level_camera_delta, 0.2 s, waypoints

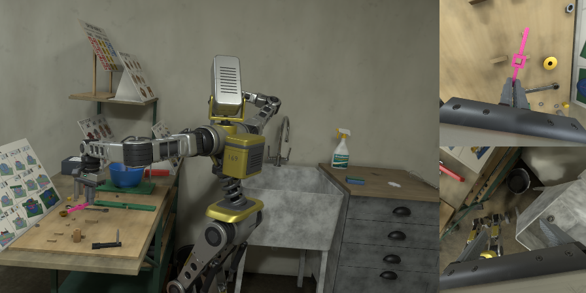R 18 282 1916, 0 100 0, 56 0 83, 110. L -447 504 1227, -1 100 0, -89 -1 45, 5. Base. Camera 580, 2 20 98, 100 -9 0

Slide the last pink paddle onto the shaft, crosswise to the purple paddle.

R500500500 L509464540499515499495 B500500500
